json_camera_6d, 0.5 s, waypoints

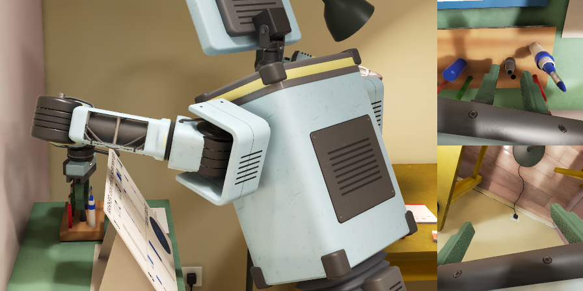R 146 -57 2262, -2 96 28, -66 20 -72, 110. L -357 149 1846, -3 96 29, -12 28 -95, 32. Base. Camera 762, 3 -96 -29
{"right": {"position": [0.146, -0.057, 2.262], "rotation": [0.748, 0.202, -0.632, -0.663, 0.199, -0.722], "gripper": 0.110}, "left": {"position": [-0.357, 0.149, 1.846], "rotation": [0.993, 0.060, -0.104, -0.117, 0.284, -0.952], "gripper": 0.032}, "base": [0.000, 0.000, 0.000]}

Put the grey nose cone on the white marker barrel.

{"right": {"position": [0.146, -0.057, 2.262], "rotation": [0.748, 0.202, -0.632, -0.663, 0.199, -0.722], "gripper": 0.110}, "left": {"position": [-0.358, 0.183, 1.855], "rotation": [0.993, 0.060, -0.104, -0.116, 0.283, -0.952], "gripper": 0.032}, "base": [0.000, 0.000, 0.000]}
